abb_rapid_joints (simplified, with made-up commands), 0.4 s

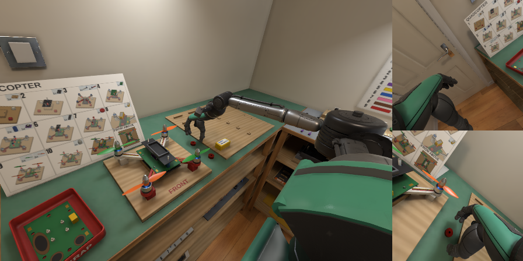R joints 98 89 -96 92 86 -48 6, 517 -508 914, -1 0 -100, 100 -2 -1, 60, tips 15 9 124, 24 84 126, 7 84 126, -10 40 66, -21 39 60. L joints 52 75 -14 130 74 -94 42, 432 286 1086, 1 0 -100, -100 1 -1, 96, tips 15 12 123, 21 -106 124, 4 -106 125, -13 -107 122, -28 -104 102. Torso joints 230. Base. Head -46 26. Camera 128 -66 1303, 56 -64 -52, -71 -70 10
T_ROB_R: MoveAbsJ [97.9,88.6,-95.7,92.2,86.4,-48.0,6.1], v10, fine, tool0;
T_ROB_R: g_MoveTo 60.2;
T_ROB_R: Set_thumb [14.6,8.9,124.3];
T_ROB_R: Set_index [24.2,84.0,125.7];
T_ROB_R: Set_middle [6.5,84.2,125.8];
T_ROB_R: Set_ring [-10.0,39.9,66.3];
T_ROB_R: Set_little [-21.5,38.7,59.8];
T_ROB_L: MoveAbsJ [52.2,75.1,-13.9,130.4,74.2,-94.1,42.0], v10, fine, tool0;
T_ROB_L: g_MoveTo 96.0;
T_ROB_L: Set_thumb [15.1,12.0,123.1];
T_ROB_L: Set_index [21.1,-105.7,124.2];
T_ROB_L: Set_middle [4.0,-106.2,125.3];
T_ROB_L: Set_ring [-12.5,-106.9,121.5];
T_ROB_L: Set_little [-28.1,-104.4,102.2];
Set_torso [229.7];
Set_base [0.0,0.0,0.0];
Set_head [-45.7,26.1];

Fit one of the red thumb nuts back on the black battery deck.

T_ROB_R: MoveAbsJ [96.9,88.8,-96.2,92.5,85.5,-45.7,7.3], v30, fine, tool0;
T_ROB_R: g_MoveTo 34.5;
T_ROB_R: Set_thumb [14.6,23.0,124.4];
T_ROB_R: Set_index [24.2,73.3,124.8];
T_ROB_R: Set_middle [6.5,72.5,124.9];
T_ROB_R: Set_ring [-10.0,39.7,65.6];
T_ROB_R: Set_little [-21.2,38.7,59.8];
Set_base [-0.1,0.0,0.0];
Set_head [-45.6,26.1];
